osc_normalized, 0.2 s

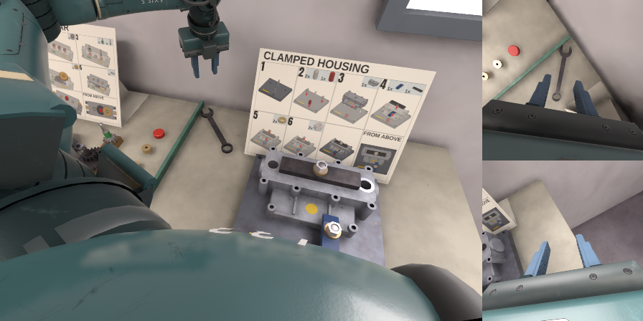R 452 -296 1053, 70 7 -71, 9 -100 -1, 47. L 495 490 1062, 11 22 -97, 88 -48 -1, 40. Base. Head 38 52. Camera 89 46 1419, 49 38 -79, 62 -79 0

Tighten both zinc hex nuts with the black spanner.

[0.000, 0.000, 0.000, 0.000, 0.000, 0.000, 0.15, 0.000, 0.000, 0.000, 0.000, 0.000, 0.000, 0.27, -0.185, 0.055, 0.000, 0.000, 0.000]
